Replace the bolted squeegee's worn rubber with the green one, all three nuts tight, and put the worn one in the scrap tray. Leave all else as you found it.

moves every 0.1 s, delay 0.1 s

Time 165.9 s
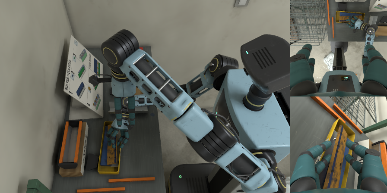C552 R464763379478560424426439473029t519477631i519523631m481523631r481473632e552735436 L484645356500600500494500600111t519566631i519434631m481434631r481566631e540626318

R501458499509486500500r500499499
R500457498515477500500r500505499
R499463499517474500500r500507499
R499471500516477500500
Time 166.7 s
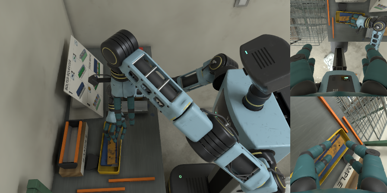C552 R465745379501576435441448438030t519477631i519523631m481523631r481476631e535723437 L484644356500600500494500600111t519566631i519434631m481434631r481566631e540626318

R501499499
hold
hold
hold
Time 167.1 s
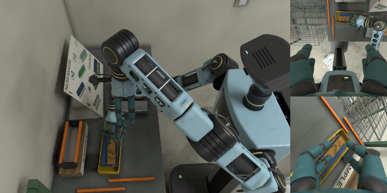C552 R465745379502576435441448438030t519477631i519523631m481523631r481477631e535723437 L484644356500600500494500600111t519566631i519434631m481434631r481566631e540626318

R501500499
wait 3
B500498500
R502499499 B501491500
B502480500
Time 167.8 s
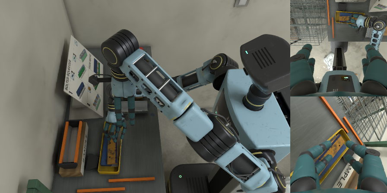C552 R465745379501577436441449438030t519477631i519523631m481523631r481477631e535723438 L484644356500600500494500600111t519566631i519434631m481434631r481566631e540626320

B503468500
B504458500
B505450500
B506445500
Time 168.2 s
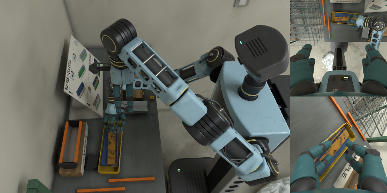C552 R462745396501576435441448438030t519477631i519523631m481523631r481477631e532723454 L481645373500600500494500600111t519566631i519434631m481434631r481566631e537626336

B506441500
B506440500
B506441501
B506444500
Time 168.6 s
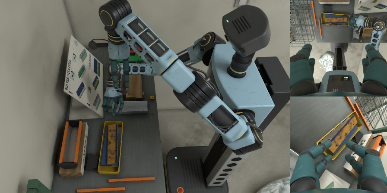C552 R458745420502576435441448438030t519477631i519523631m481523631r481477631e528723479 L477644398500600500494500600111t519566631i519434631m481434631r481566631e533626360

B505449500
B504457500
B503467500
B502478500
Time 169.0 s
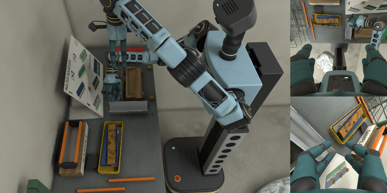C552 R455745439502576435441448438030t519477631i519523631m481523631r481477631e525723497 L474644417500600500494500600111t519566631i519434631m481434631r481566631e531626378

B501490500
hold
hold
hold
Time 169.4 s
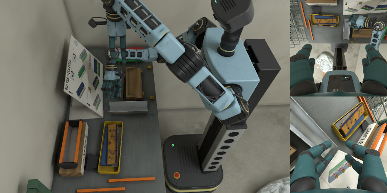C552 R455745440502576436441448438030t519477631i519523631m481523631r481477631e525723499 L474644418500600500494500600111t519566631i519434631m481434631r481566631e530626380

hold
hold
hold
hold
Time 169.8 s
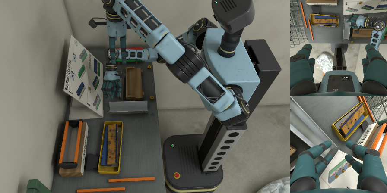C552 R455745441502576435441448438030t519477631i519523631m481523631r481477631e525723499 L474644419500600500494500600111t519566631i519434631m481434631r481566631e530626381

hold
hold
hold
hold
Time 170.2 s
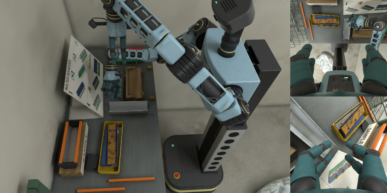C552 R455745441502576435441448438030t519477631i519523631m481523631r481477631e525723499 L474644418500600500494500600111t519566631i519434631m481434631r481566631e530626381

R505499509502486501500
R508499519505471501500
R513498532508452503500
R516497541510440505500e465451510
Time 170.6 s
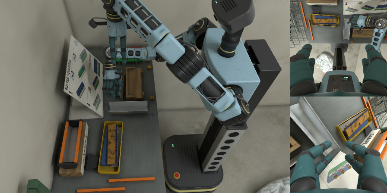C552 R457745446516579441460450423030t519477631i519523631m481523631r481477631e520718500 L474644418500600500494500600111t519566631i519434631m481434631r481566631e530626381

R519496546510432507500e467444516
R520496550510429508500e473444519
R521496552508428510500e482449524
R522496552506428511500e491453530
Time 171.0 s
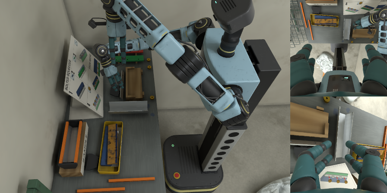C552 R464745461541587474532459415030t519477631i519523631m481523631r481477631e512701507 L474644418500600500494500600111t519566631i519434631m481434631r481566631e530626381

R523497552504428512500e498455537
R523498552501429511500e507457543
R522501554499429511500e515466546
R519503556496430510500e524475549
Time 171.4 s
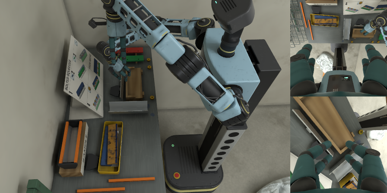C552 R470744479534594509589471465030t519477631i519523631m481523631r481477631e513688521 L474644418500600500494500600111t519566631i519434631m481434631r481566631e530626381

R515505558494431509500
R510507560492433507500
R504510563491434506500
R499513566490436505500
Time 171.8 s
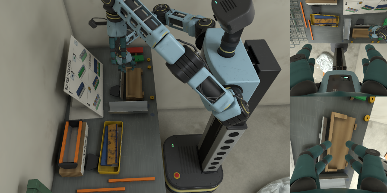C552 R473747499512598518590482540030t519477631i519523631m481523631r481477631e525683537 L474644419500600500494500600111t519566631i519434631m481434631r481566631e530626381

R493515569489437503500
R489517572489438501500
R485518574489440499500
R484518572490443498500
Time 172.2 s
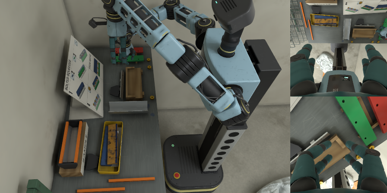C552 R469753522500600509542492590030t519477631i519523631m481523631r481477631e538682547 L474644419500600500494500600111t519566631i519434631m481434631r481566631e530626381

R485515562492452498500
R488512547494463499500
R493507528496477499500
hold
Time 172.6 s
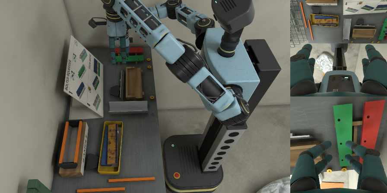C552 R465758540500600500497500600030t519477631i519523631m481523631r481477631e539683547 L474644419500600500494500600111t519566631i519434631m481434631r481566631e530626381

hold
hold
hold
hold
B500503500
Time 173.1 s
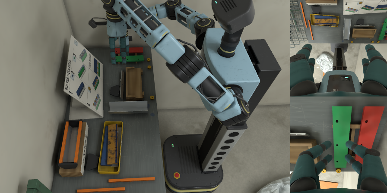C552 R465758541500600500493500600030t519477631i519523631m481523631r481477631e539683547 L474644418500600500494500600111t519566631i519434631m481434631r481566631e530626381

B501512500
B501524500
B502537499
B503548499
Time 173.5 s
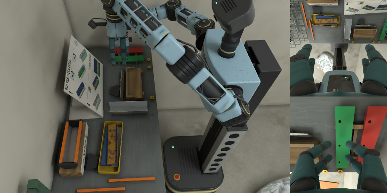C552 R465758535500600499493501600030t519477631i519523631m481523631r481477631e539683538 L474644414500600499494501600111t519566631i519434631m481434631r481566631e530626371

B504557499
B503563500
B503567500
B504567499
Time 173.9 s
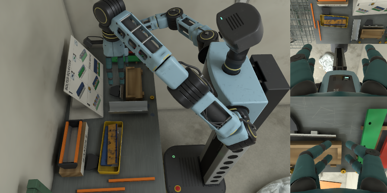C552 R465758510500600500493500600030t519477631i519523631m481523631r481477631e539683513 L474644388500600500495500600111t519566631i519434631m481434631r481566631e530626346

B504564499
B503559499
B503551500
B503541499
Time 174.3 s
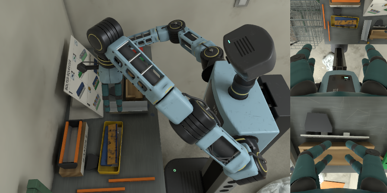C552 R465758484500600500494500600030t519477631i519523631m481523631r481477631e539683488 L474645362500600500495500600111t519566631i519434631m481434631r481566631e530626322

B502529500
B500516500
hold
hold
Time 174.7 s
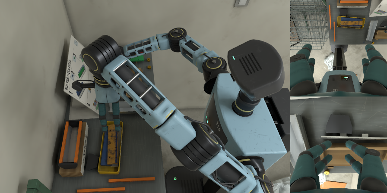C552 R465757473500600500494500600030t519477631i519523631m481523631r481477631e540683480 L474645350500600500495500600111t519566631i519434631m481434631r481566631e530626314

hold
hold
hold
hold
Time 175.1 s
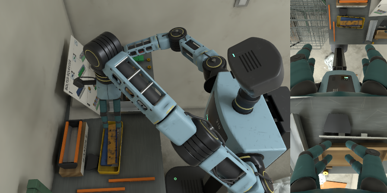C552 R465758475500600500494500600030t519477631i519523631m481523631r481477631e540683481 L474644353500600500495500600111t519566631i519434631m481434631r481566631e530626314

hold
hold
hold
hold
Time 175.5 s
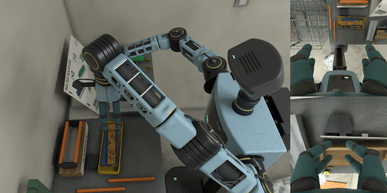C552 R465758474500600500494500600030t519477631i519523631m481523631r481477631e540683480 L474644352500600500495500600111t519566631i519434631m481434631r481566631e530626314

hold
hold
R502495484501512500500t500488500i500512500m500512500r500489500
R502490469502525500500t500485500i500515500m500515500r500486500
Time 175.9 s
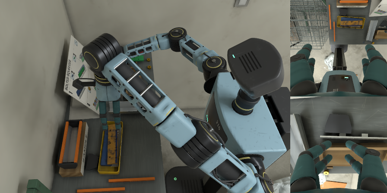C552 R465758474500600500494500600030t519477631i519523631m481523631r481477631e540683480 L474644352500600500495500600111t519566631i519434631m481434631r481566631e530626314

R502486449504540500500
R501484436504548499500
R499485426504551499500
R496488422504550498500i500501500
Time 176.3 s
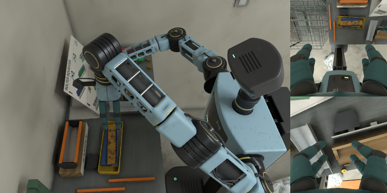C552 R465754458501600503536496593058t519463631i519537631m481537631r481464631e536683478 L474644352500600500495500600111t519566631i519434631m481434631r481566631e530626314

R494494421503545498500
R492499421503540498500
R491503422502535498500e460507459
R490505421502532498500e461508453
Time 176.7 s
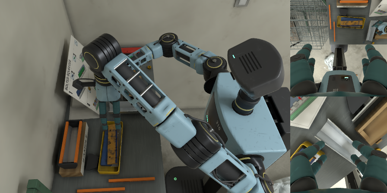C552 R463752433506600505577492564059t519462631i519537631m481537631r481463631e523686468 L474644352500600500495500600111t519566631i519434631m481434631r481566631e530626314

R489507422501530498500
R488507421501528499500
R489508423500527499500
R489507426500526499500
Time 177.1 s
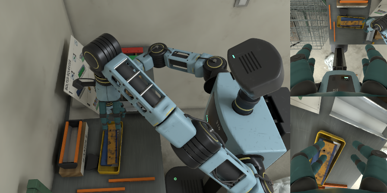C552 R459755407511599504593488534059t519462631i519537631m481538631r481463631e512689450 L474644352500600500495500600111t519566631i519434631m481434631r481566631e530626314

R491506438500522499500
R493504452500517500500
R497502471500510501500
R499500486500505501500
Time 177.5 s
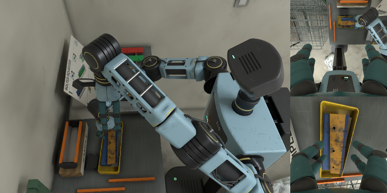C552 R456757388514599502598486511059t519462631i519537631m481538631r481463631e507691435 L474644352500600500495500600111t519566631i519434631m481434631r481566631e530626314

hold
hold
hold
hold
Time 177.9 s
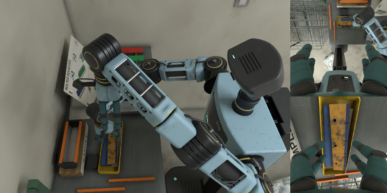C552 R455757386513599501599487508059t519462631i519537631m481538631r481463631e507691434 L474644352500600500495500600111t519566631i519434631m481434631r481566631e530626314

hold
hold
R501499501
hold
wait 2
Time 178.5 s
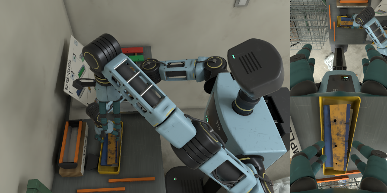C552 R455757386513599501599487508059t519462631i519537631m481538631r481463631e507691434 L474644352500600500495500600111t519566631i519434631m481434631r481566631e530626314

hold
R505508497500501498500
R509516494500501497500
R510521492500501496500
R509521493500500497500
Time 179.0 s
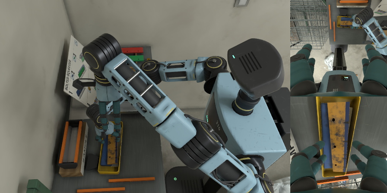C552 R457761384516599501598484507059t519462631i519537631m481538631r481463631e507693432 L474644352500600500495500600111t519566631i519434631m481434631r481566631e530626314

R505518496
R504516498
R502511500
hold
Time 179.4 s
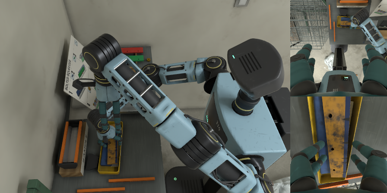C552 R458767383518598501598482507059t519462631i519537631m481538631r481463631e507695430 L474644352500600500495500600111t519566631i519434631m481434631r481566631e530626314

hold
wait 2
R502500500
R502502500
R502504500
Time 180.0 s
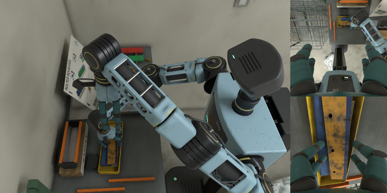C552 R458767384517598501598483507059t519462631i519537631m481538631r481463631e507696430 L474644352500600500495500600111t519566631i519434631m481434631r481566631e530626314

R501504500
R501504499
R501502499
hold
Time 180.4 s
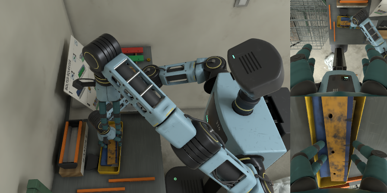C552 R458769384517599501598483507059t519462631i519537631m481538631r481463631e507696429 L474644352500600500495500600111t519566631i519434631m481434631r481566631e530626314

R502499500r500499500
hold
hold
Rr500499500
hold
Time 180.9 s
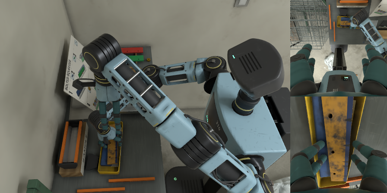C552 R458768384517599501598483507059t519462631i519537631m481538631r481463631e507696430 L474644352500600500495500600111t519566631i519434631m481434631r481566631e530626314

hold
R502499492
R502499486500500501500
R503500484
R503501487
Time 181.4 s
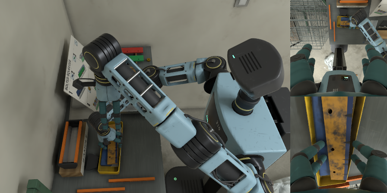C552 R458769381517599501598483507059t519462631i519537631m481538631r481462631e507696427 L474644352500600500495500600111t519566631i519434631m481434631r481566631e530626314

R502501492
R502501496
hold
hold
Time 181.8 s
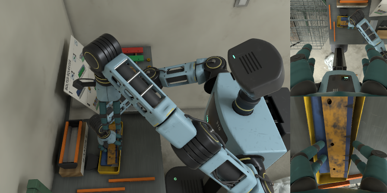C552 R459769379516599501598484507059t519462631i519537631m481538631r481463631e507696426 L474644352500600500495500600111t519566631i519434631m481434631r481566631e530626314

Rt500506500i500494500m500494500r500506500
Rt500503500i500495500m500495500r500505500
Rt500510499i500484498m500484498r500516498
Rt500517496i500474493m500474493r500526493
Rt500518495i500473492m500473491r500527492
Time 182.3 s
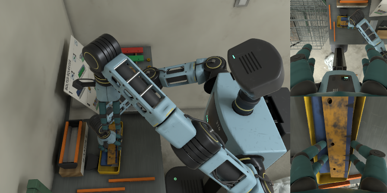C552 R459769378516599501598484507046t519468631i519530631m481531631r481469631e507696426 L474644352500600500495500600111t519566631i519434631m481434631r481566631e530626314

Rt500516496i500475493m500475492
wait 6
R502495500
R502490501
R502485500
